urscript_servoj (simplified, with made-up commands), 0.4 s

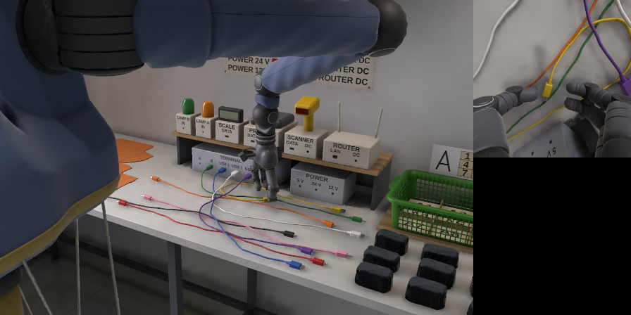R joints 90 42 -116 103 -62 -10 109, 745 -266 25, 8 0 -100, 77 64 6, 44, tips 0 -34 158, 15 32 160, -15 33 160. Torso joints 780. Base. Camera -550 -763 662, 85 39 -35, 42 -91 0
servoj([1.5763, 0.7391, -2.0277, 1.7890, -1.0854, -0.1671, 1.8996])
rq_move(181)
set_thumb([0.000, -0.034, 0.158])
set_index([0.015, 0.032, 0.160])
set_middle([-0.015, 0.033, 0.160])
set_torso([0.780])
set_base([0.000, 0.000, 0.0000])

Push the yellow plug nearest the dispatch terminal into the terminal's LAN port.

servoj([1.5734, 0.7570, -2.0281, 1.7808, -1.0485, -0.1350, 1.7464])
rq_move(182)
set_base([0.000, 0.000, -0.0001])
